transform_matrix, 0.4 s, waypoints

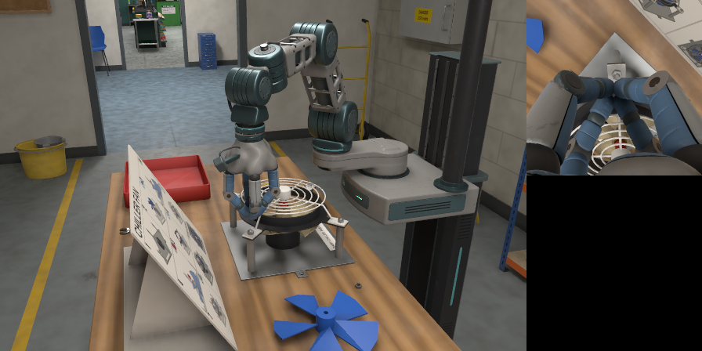R 531 303 157, 0 0 -100, -6 -100 0, 4, tips 0 -12 157, 11 0 157, 0 11 157, -12 0 156. Base. Camera 723 1159 597, -23 -90 -38, -97 25 -1
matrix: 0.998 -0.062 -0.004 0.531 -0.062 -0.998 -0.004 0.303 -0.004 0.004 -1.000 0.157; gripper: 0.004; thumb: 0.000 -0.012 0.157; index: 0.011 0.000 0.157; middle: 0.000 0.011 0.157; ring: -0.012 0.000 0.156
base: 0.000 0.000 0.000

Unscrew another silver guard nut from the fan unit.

matrix: 0.843 -0.537 0.008 0.534 -0.537 -0.843 -0.005 0.301 0.009 0.000 -1.000 0.122; gripper: 0.000; thumb: 0.000 -0.010 0.155; index: 0.009 0.000 0.155; middle: 0.000 0.009 0.155; ring: -0.010 0.000 0.155
